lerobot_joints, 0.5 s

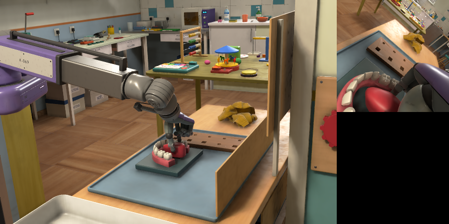R joints 26 81 214 38 -84 -97, 699 -194 67, 0 0 -100, 41 91 1, 14, tips 15 21 122, 15 68 123, 7 32 70, -8 28 64, -17 31 56. Torso joints 676. Base. Camera 786 -1348 539, -9 95 -30, 100 8 -5
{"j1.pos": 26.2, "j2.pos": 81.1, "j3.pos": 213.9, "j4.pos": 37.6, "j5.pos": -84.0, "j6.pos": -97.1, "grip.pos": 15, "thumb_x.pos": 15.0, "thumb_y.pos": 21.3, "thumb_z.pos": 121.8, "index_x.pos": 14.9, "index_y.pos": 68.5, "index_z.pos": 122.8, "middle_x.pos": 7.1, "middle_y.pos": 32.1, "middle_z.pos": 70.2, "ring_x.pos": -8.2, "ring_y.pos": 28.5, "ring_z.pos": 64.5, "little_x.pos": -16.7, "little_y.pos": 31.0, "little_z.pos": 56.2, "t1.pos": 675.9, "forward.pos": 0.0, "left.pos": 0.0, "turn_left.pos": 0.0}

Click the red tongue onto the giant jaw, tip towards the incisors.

{"j1.pos": 26.1, "j2.pos": 80.4, "j3.pos": 213.6, "j4.pos": 37.6, "j5.pos": -83.2, "j6.pos": -97.0, "grip.pos": 0, "thumb_x.pos": 20.5, "thumb_y.pos": 61.0, "thumb_z.pos": 103.7, "index_x.pos": 22.4, "index_y.pos": 26.5, "index_z.pos": 104.9, "middle_x.pos": 7.0, "middle_y.pos": 32.0, "middle_z.pos": 70.7, "ring_x.pos": -8.2, "ring_y.pos": 28.4, "ring_z.pos": 63.3, "little_x.pos": -16.0, "little_y.pos": 30.9, "little_z.pos": 57.0, "t1.pos": 675.9, "forward.pos": 0.1, "left.pos": -0.1, "turn_left.pos": 0.0}
